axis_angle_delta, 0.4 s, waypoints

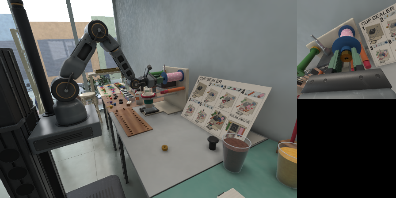R 616 57 275, 100 -2 0, -2 -96 -29, 29. Base. Camera 151 -766 452, 39 87 -32, 90 -43 -7

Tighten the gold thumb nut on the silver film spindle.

position: 0.0 0.0 0.0; rotation: 1.00 -0.02 0.00 20.9; gripper: 1.9
base: 0.0 0.0 0.0
